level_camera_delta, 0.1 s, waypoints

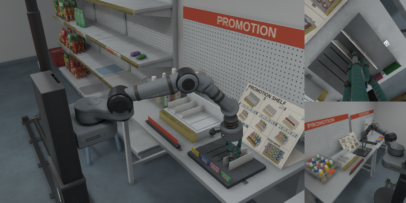R 351 915 1161, 15 99 8, 50 0 -86, 29. Base. Camera 944, -2 45 89, 100 5 0

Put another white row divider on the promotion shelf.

R500500500500499500471
